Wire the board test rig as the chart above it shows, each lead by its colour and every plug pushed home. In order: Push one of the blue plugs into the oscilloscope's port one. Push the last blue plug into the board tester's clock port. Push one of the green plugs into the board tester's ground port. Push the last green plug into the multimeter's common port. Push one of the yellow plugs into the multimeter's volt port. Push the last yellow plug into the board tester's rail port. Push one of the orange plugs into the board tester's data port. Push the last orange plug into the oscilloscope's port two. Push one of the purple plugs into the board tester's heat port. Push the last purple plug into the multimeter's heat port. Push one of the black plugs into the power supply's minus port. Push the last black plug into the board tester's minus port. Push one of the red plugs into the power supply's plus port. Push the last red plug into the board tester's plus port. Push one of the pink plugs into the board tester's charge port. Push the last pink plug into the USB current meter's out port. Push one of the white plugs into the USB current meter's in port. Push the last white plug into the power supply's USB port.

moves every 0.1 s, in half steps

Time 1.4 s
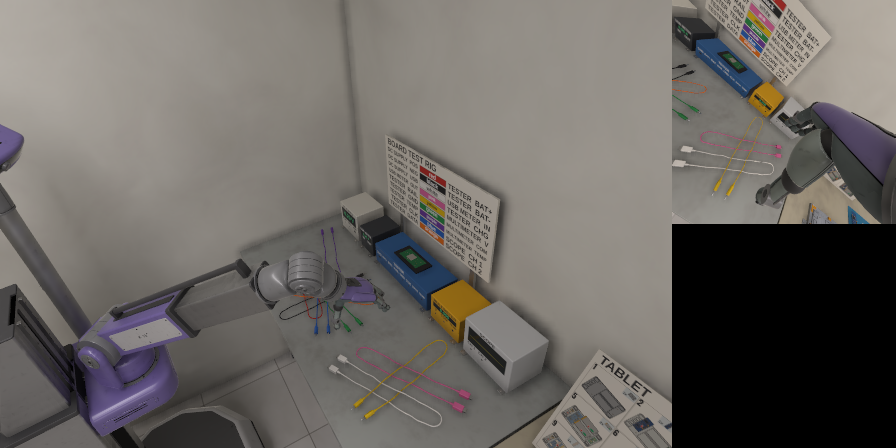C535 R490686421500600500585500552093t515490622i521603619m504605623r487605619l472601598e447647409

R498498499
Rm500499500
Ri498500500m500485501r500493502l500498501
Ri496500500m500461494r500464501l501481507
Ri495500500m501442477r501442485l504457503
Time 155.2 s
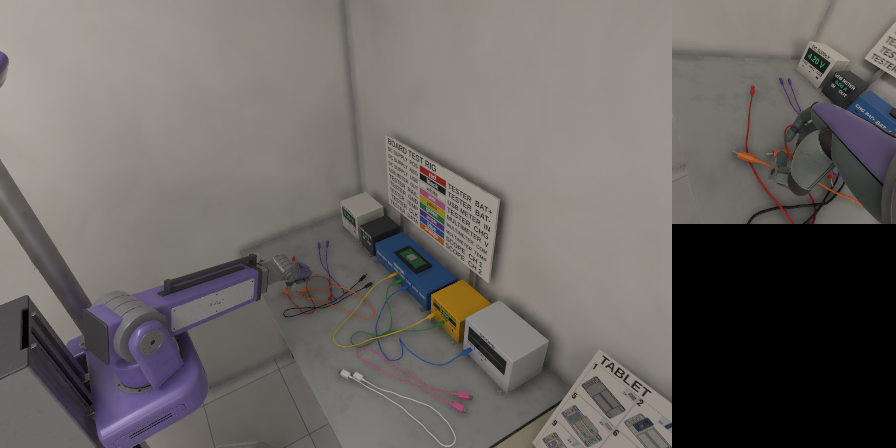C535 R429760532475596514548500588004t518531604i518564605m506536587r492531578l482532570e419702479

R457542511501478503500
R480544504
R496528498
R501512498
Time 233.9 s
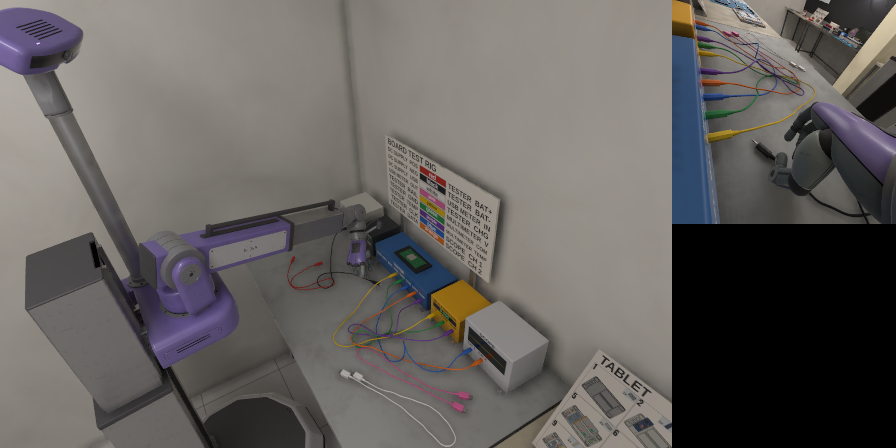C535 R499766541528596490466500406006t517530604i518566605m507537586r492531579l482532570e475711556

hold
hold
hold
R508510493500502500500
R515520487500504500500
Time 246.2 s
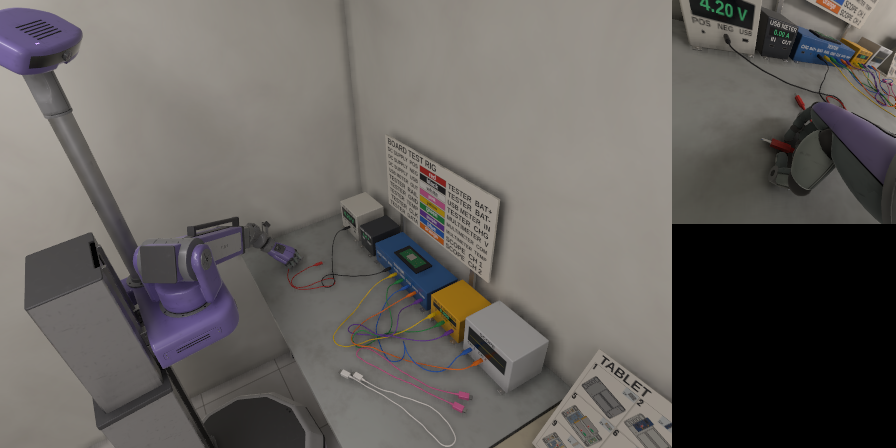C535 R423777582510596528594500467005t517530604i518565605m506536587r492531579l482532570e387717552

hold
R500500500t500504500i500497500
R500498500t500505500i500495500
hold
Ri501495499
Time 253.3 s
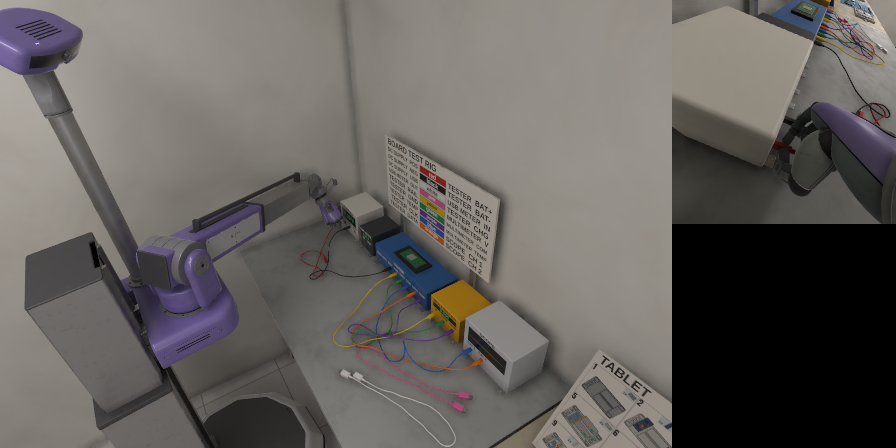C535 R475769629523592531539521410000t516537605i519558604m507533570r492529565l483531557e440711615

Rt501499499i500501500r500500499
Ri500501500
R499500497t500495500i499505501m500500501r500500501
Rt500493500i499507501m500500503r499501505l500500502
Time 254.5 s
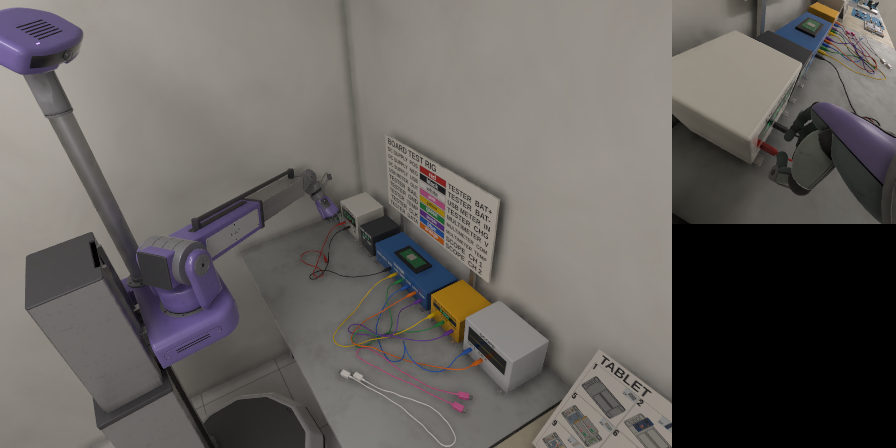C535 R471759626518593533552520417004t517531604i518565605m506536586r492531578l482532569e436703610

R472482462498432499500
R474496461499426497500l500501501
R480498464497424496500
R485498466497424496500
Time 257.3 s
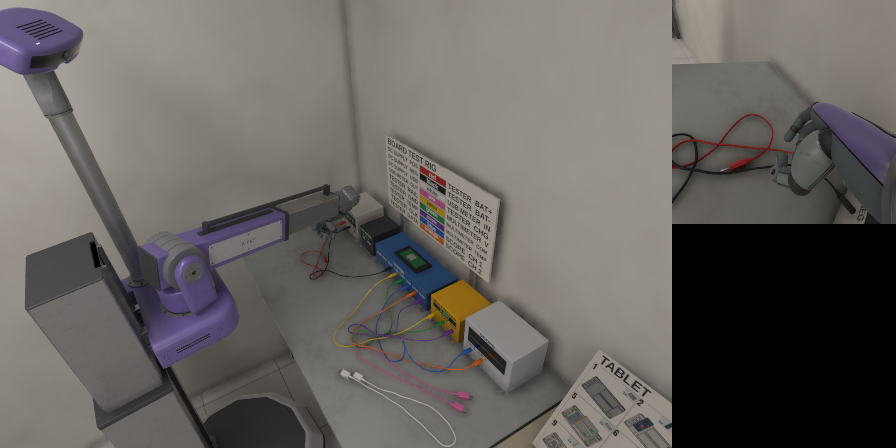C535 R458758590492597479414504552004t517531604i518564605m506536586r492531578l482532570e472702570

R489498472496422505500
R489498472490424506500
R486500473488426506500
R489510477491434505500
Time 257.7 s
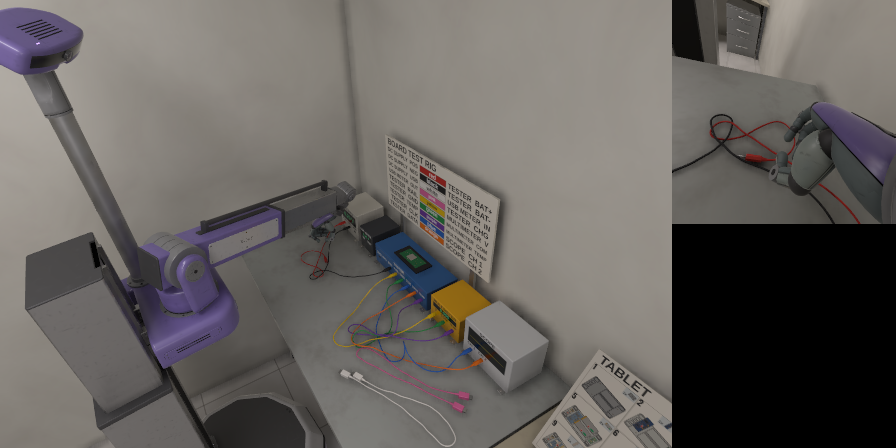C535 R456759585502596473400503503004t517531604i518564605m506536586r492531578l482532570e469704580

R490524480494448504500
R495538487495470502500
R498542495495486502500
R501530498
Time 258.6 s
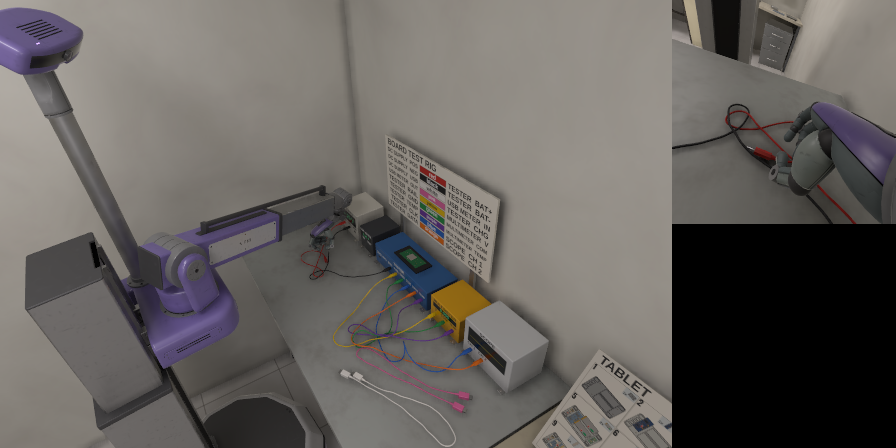C535 R455767583505596471401500485004t517531604i518564605m506536586r492531578l482532570e466712586

R507528477500504500500
R508538473500504500500t500499500
R506538478
R503532490
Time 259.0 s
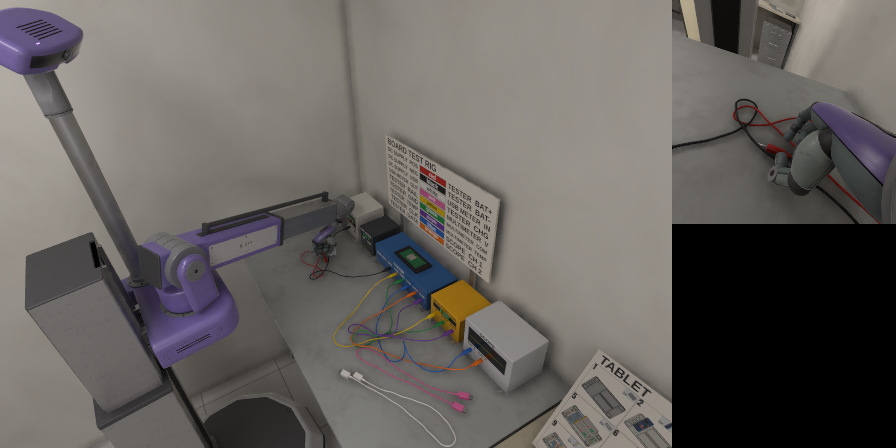C535 R457773579504596471401500487006t518530604i518565605m506537586r492531578l482532570e468718582

R500524496
R499512497
hold
hold
Rt500503501i500496499
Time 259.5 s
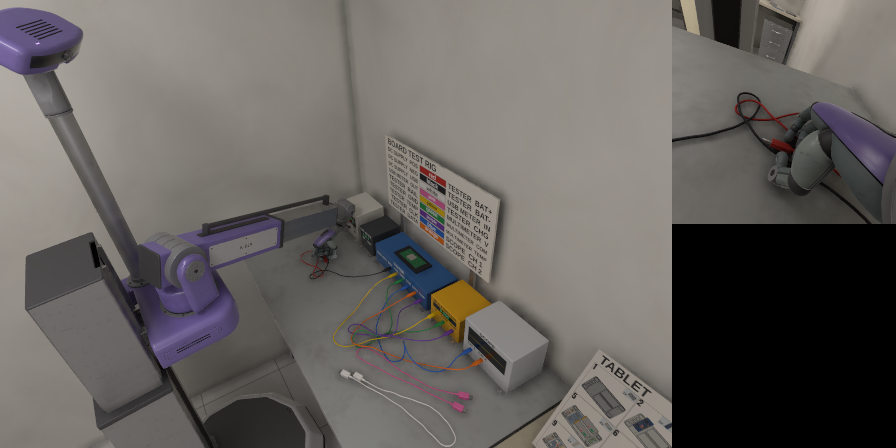C535 R457777579504596471401500487005t518530603i518565605m506537586r492531578l482532570e468721582

Rt500505501i501495499
Ri501495499
Ri501495499
Rt500500501i501495499
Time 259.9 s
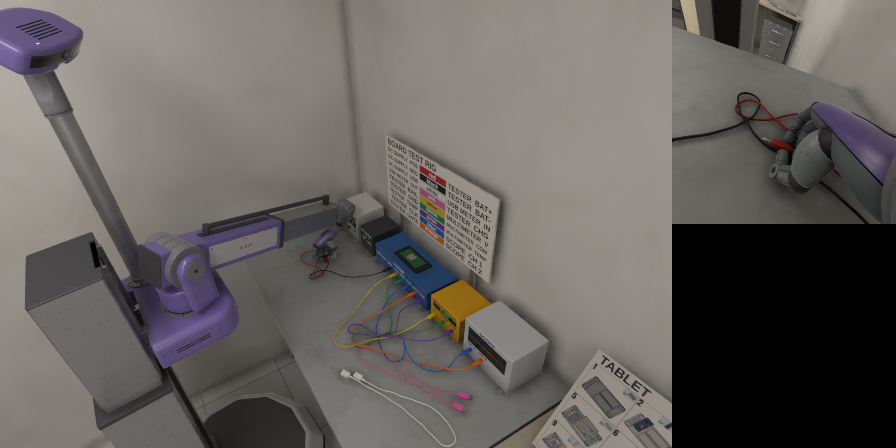C535 R457776579504596471401500487000t518534604i519560604m506537586r492531578l482532570e468721582

Rt499497500i500495499
Rt500502499i500496498
Rt501512495i502489493m500498497r500499497l501499498
Rt502520490i504483487m500498496r500499496l501499496
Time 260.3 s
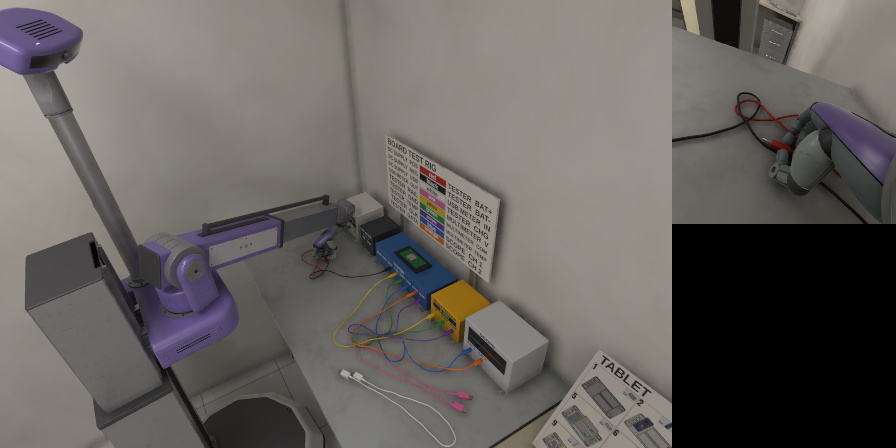C535 R457777579504596471401500487000t518534603i519556603m506536586r492531578l482532570e468721582

Rt502522487i504482485m500498496r500499496l502499496
R499500497500502500500t502522486m500498496r500499496l502499496
Ri504483486m500498496r500499496l501499496
Rt502522485i504482486m500499496r500499496l501499496
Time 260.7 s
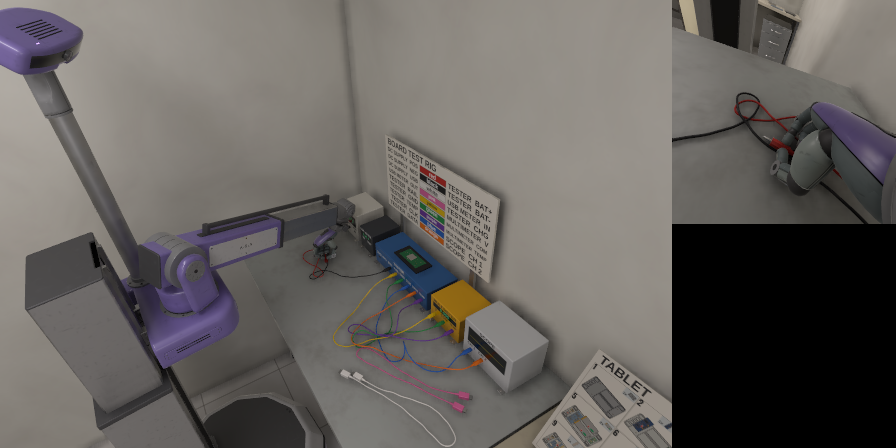C535 R457776579504596471401500487000t518536604i520555603m506533581r492529573l484531564e468721582

Rm501499496r500499496l501499496
Rm501499496r500499496l501500497
Rt502522484m500499496r500499496
Ri504481484m500499496r500499496l500500498
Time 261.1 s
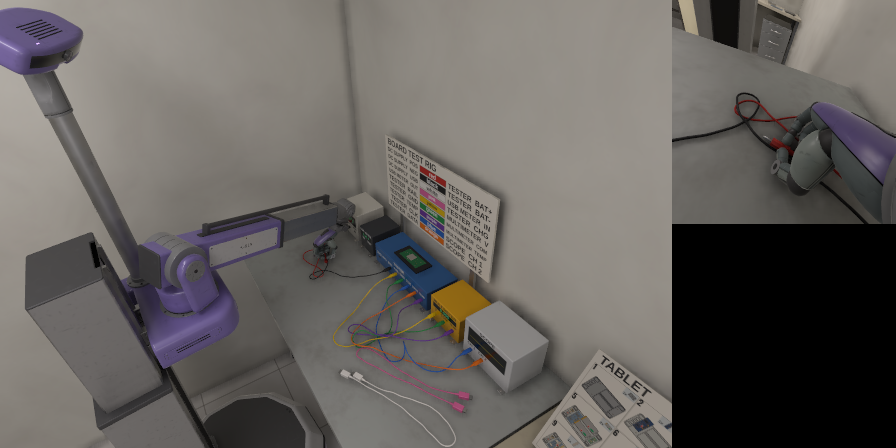C535 R457776579504596471401500487000t518537605i519555603m507532576r492528569l484530560e468721582

hold
Rm500500497r500500497l500501499
hold
hold
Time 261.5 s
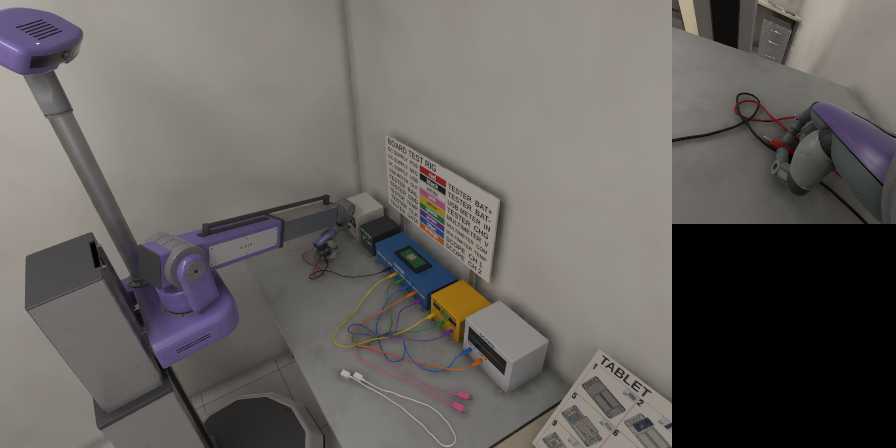C535 R457776579504596471401500487000t518537605i520555603m507532572r492528566l483531558e468720582

R499484497i504481484m500501498r499500497l500500499
R499468497
R499454497
R500456496
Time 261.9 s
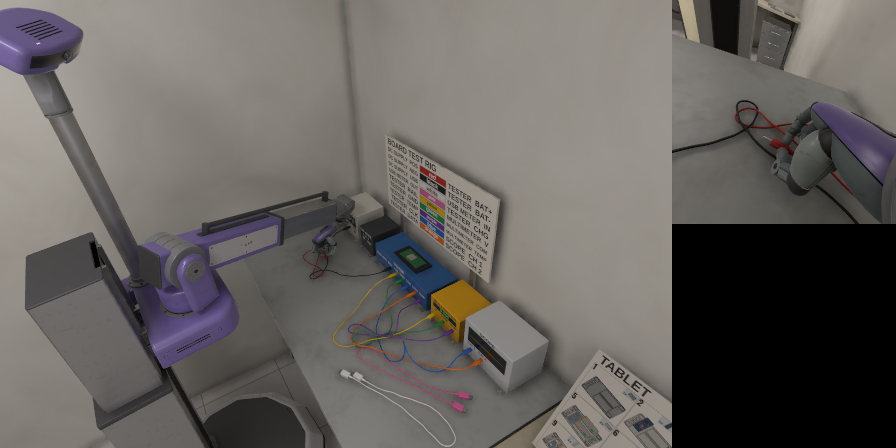C535 R457770579504596471401500487000t518537605i520555603m507533570r492528564l483531556e468716581

R499470497
hold
hold
R501498498
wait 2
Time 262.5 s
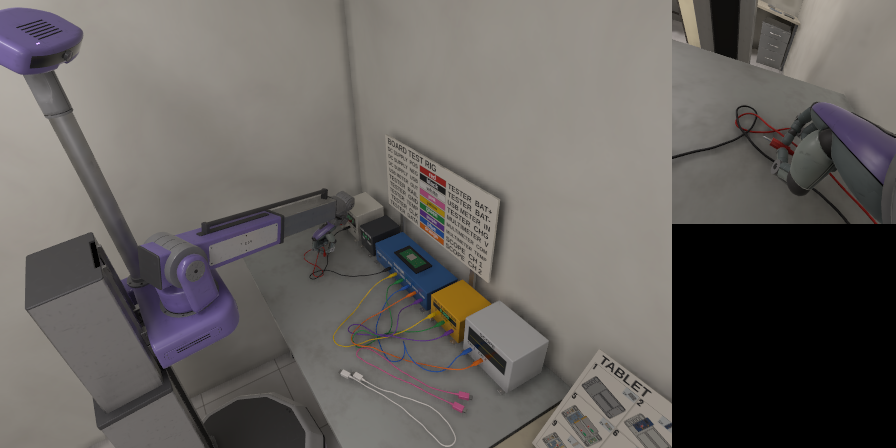C535 R457768579504596471401500487000t518537605i520555603m507533570r492528564l483531556e468713581

R499474497501500498500
R499450497504502497500
R505438494504516497500
R511446490502532501500
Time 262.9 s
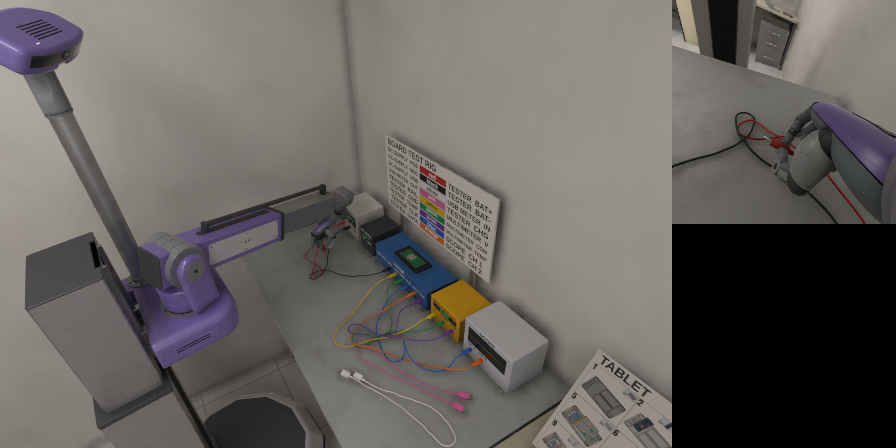C535 R457761579504596472400502491000t518537605i520555603m507533570r492528564l483531556e468706579

R521466484502552501500
R527486482504566500500
R528498478507574499500
R528500478508576497500
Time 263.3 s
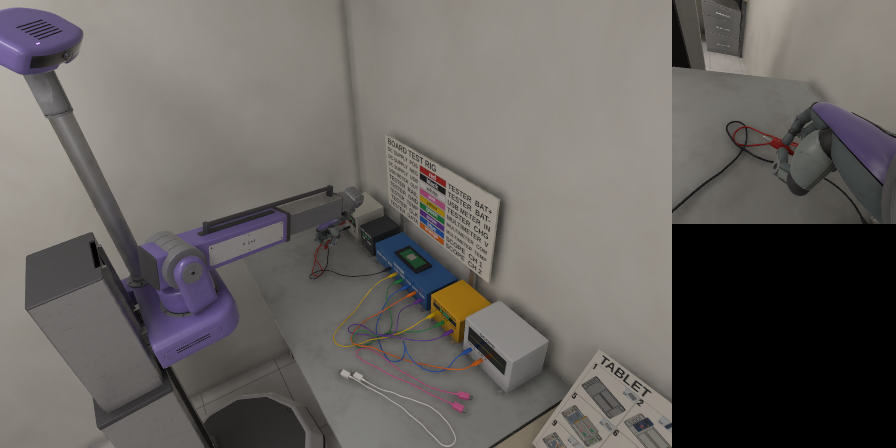C535 R461757576493597475405501531000t518537605i520555603m507533570r492528564l483531556e475702566

R529500476505576498500
R529500476502576501500
R529500476497578505500
R528500478497578507500
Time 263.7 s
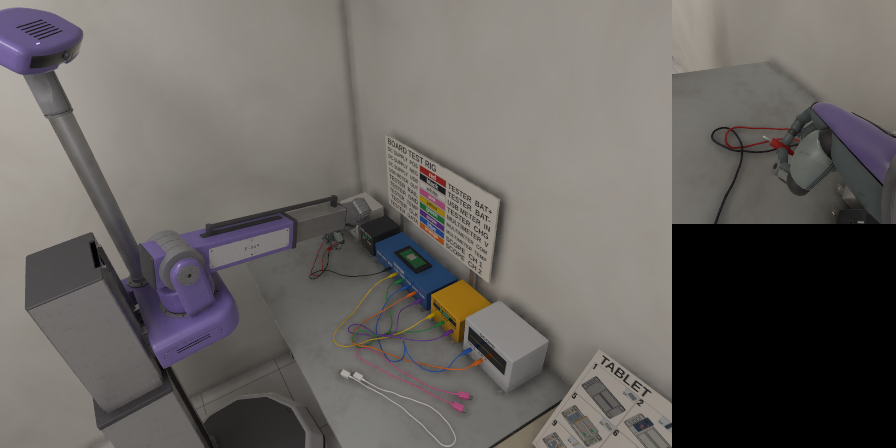C535 R466757572482597482432501573000t518537605i520555603m507533570r492528564l483531556e479702547

R528500478497576505500
R526500477499576502500
R527500475500576500500
R525498476501576498500
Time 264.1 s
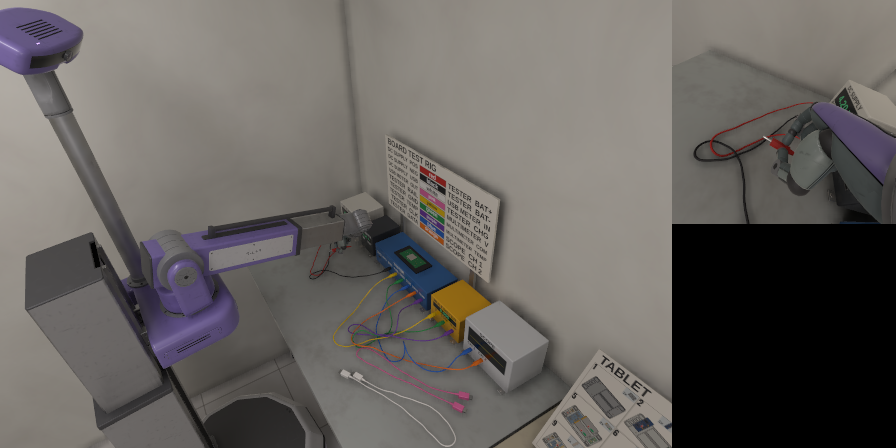C535 R471757569472596493477501597000t518537605i520555603m507533570r492528564l483531556e476703532

R526498477501578498500
R525500476501576498500
R525502476501576498500
R523500475499576497500
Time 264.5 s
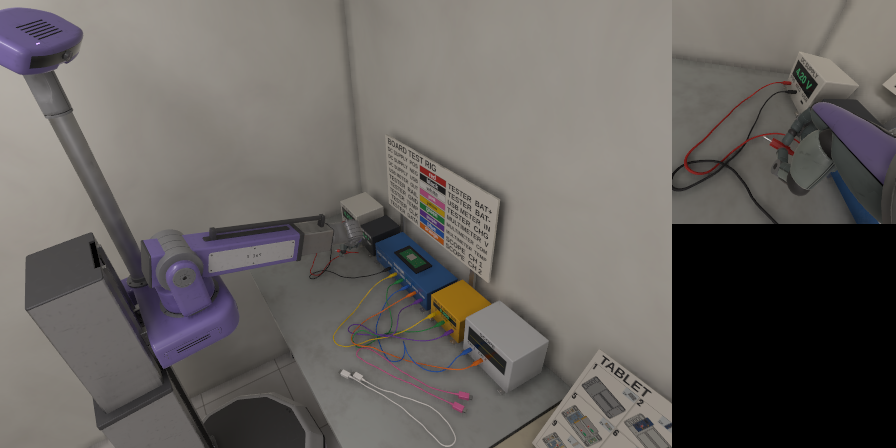C535 R477757565472596508528500596000t518537605i520555603m507533570r492528564l483531556e467702520

R522500477499578497500
R522500477499578497500
R524500478499576497500
R524500478497576496500
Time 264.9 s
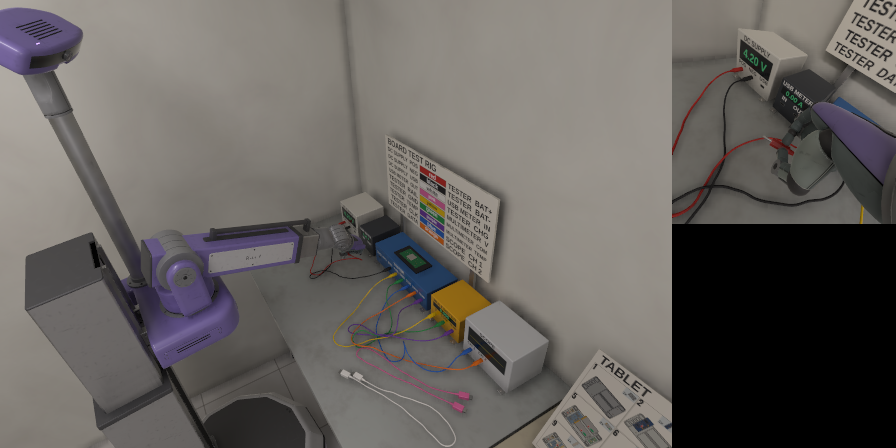C535 R482758561479596520572501569000t518537605i520555603m507533570r492528564l483531556e455701516

R521500479497576496500
R520500481497576496500
R522500482499578497500
R522500482499576497500
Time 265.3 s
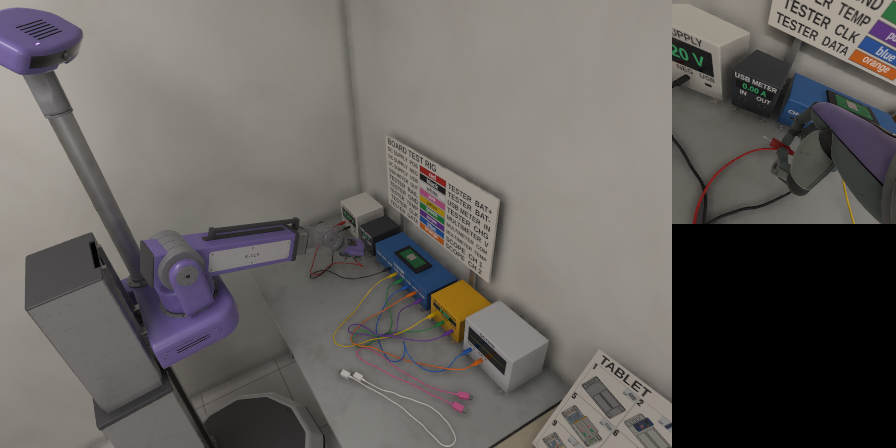C535 R486758558491596527597502525000t518537605i520555603m507533570r492528564l483531556e447701519

R522500482497576496500
R525498481496578498500
R527498482496578498500
R524498483496578498500
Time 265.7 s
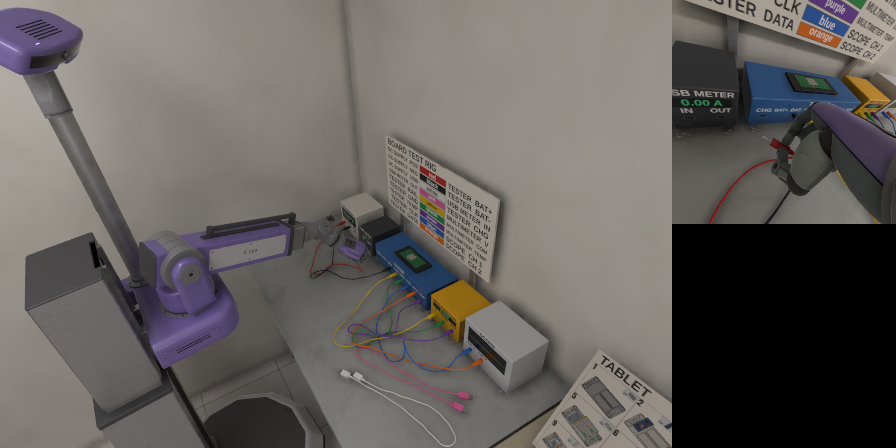C535 R492758554506596527597502474000t518537605i520555603m507533570r492528564l483531556e444701528

R523500484496576498500
R524500483496576498500
R524500483496576498500
R525504485498572499500
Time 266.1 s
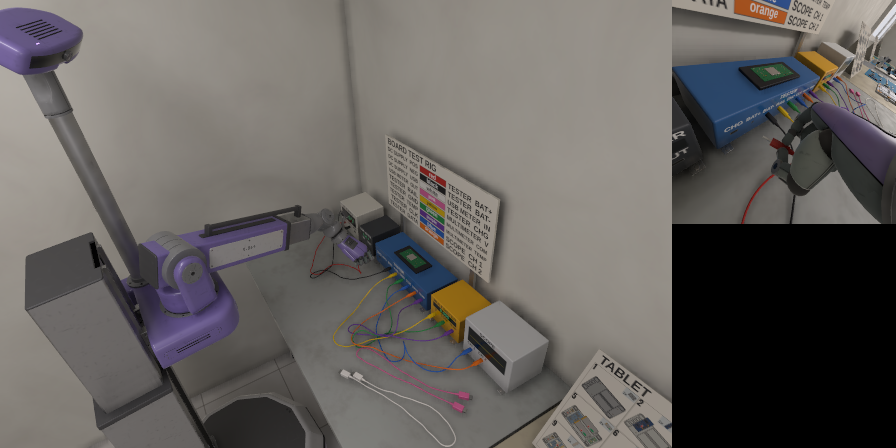C535 R496758551518596520572501430000t518537605i520556603m507533570r492528564l483531556e449702540

R529522494497556501500
R532542502497538501500
R528552507497520501500
R521544508
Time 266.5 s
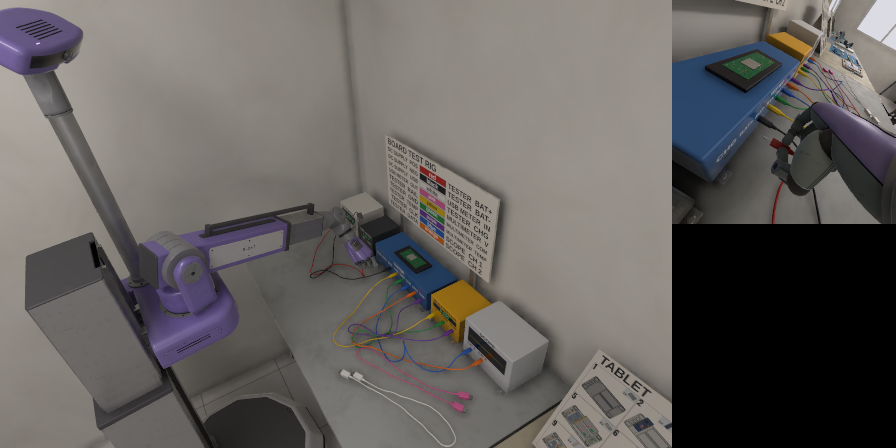C535 R502765551523596513549500413000t518537605i520556603m507533570r492528564l483531556e458709549

R512528503
hold
hold
hold
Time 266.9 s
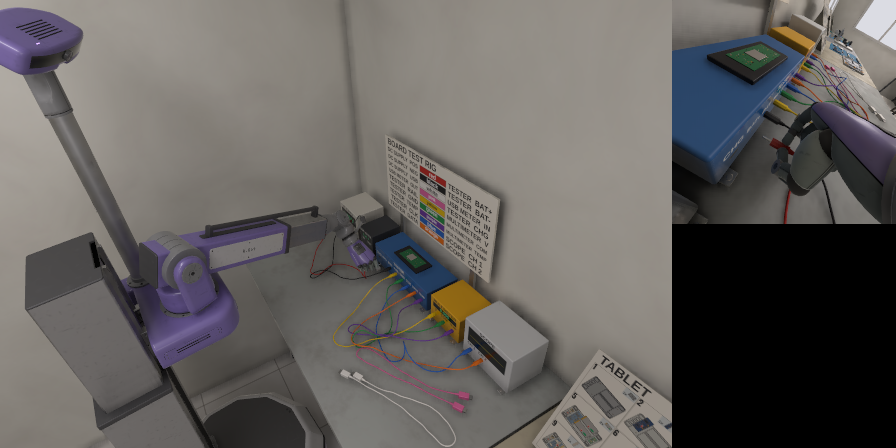C535 R504768551523596513548500412000t518537605i520556603m507533570r492528564l483531556e460712550

R507498503502504496500
R514500507503506495500
R520500509503506495500
R519500507
